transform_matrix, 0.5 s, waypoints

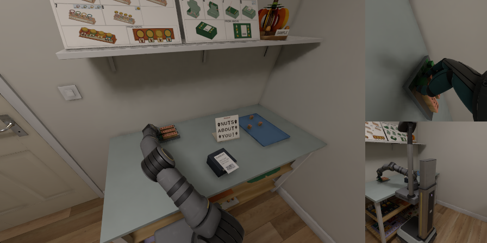R 678 45 34, 2 -42 -91, 100 -1 3, 11, tips 13 22 104, 13 54 106, 6 38 53. Base. Camera 21 128 676, 74 -28 -62, -36 -93 0
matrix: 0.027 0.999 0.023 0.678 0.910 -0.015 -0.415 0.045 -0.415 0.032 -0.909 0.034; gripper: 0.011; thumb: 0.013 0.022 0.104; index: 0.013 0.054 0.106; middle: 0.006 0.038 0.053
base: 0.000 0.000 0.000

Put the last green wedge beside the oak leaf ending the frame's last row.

matrix: 0.027 0.999 0.023 0.678 0.910 -0.015 -0.415 0.045 -0.414 0.032 -0.910 0.030; gripper: 0.000; thumb: 0.013 0.023 0.104; index: 0.013 0.054 0.105; middle: 0.006 0.037 0.053
